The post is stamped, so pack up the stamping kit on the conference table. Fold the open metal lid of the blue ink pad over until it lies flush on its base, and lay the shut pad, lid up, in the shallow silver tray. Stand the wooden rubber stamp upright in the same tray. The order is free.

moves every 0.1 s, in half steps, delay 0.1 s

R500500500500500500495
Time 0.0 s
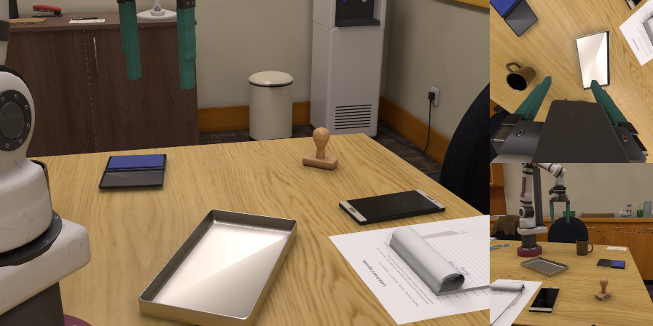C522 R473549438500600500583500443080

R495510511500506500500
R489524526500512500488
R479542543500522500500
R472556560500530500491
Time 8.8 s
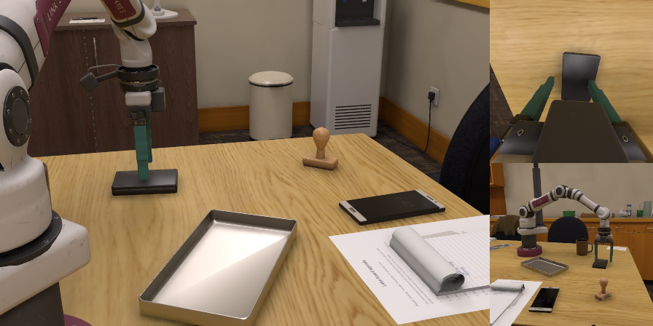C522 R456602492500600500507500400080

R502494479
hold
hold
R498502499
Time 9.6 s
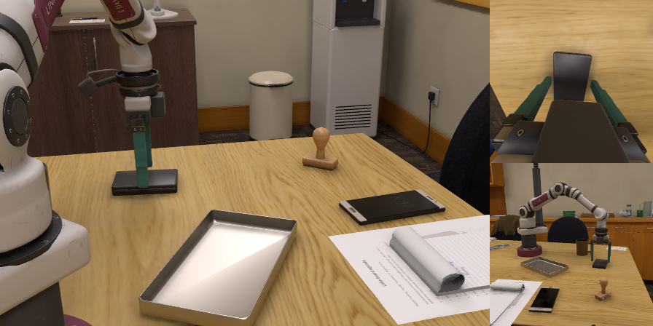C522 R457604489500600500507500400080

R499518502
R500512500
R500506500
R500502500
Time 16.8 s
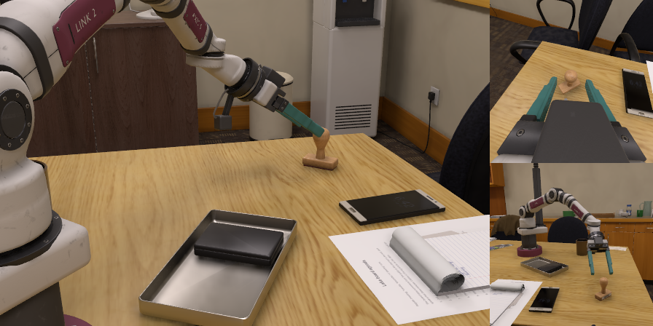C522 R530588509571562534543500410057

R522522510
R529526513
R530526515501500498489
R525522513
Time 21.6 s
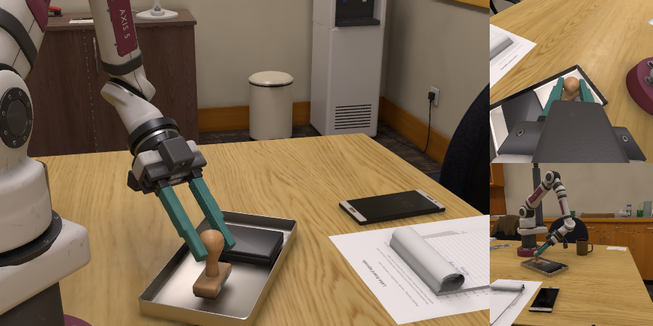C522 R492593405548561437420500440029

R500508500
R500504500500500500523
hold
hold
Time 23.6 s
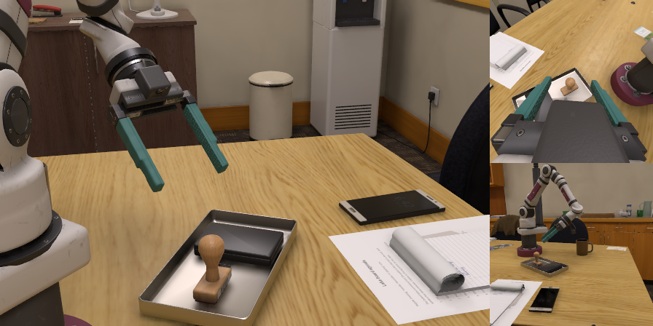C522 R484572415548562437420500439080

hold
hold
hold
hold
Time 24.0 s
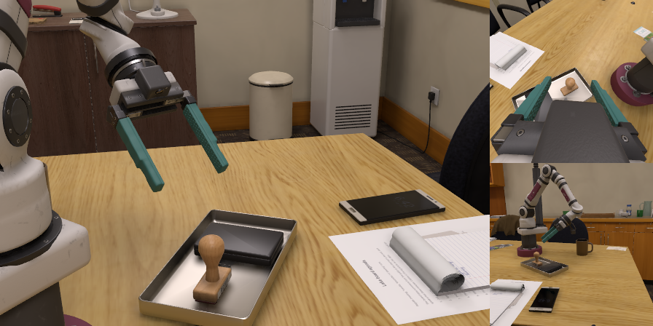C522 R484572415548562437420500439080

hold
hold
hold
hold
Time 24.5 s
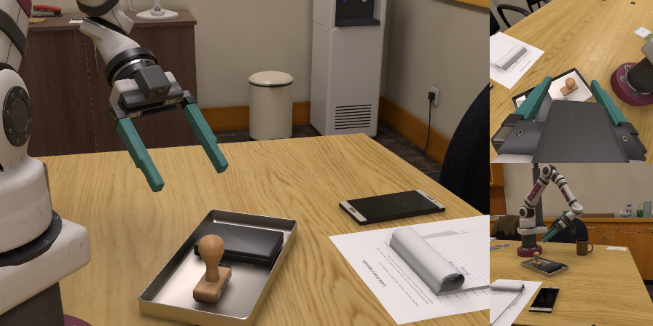C522 R484572415548562437420500439080

done
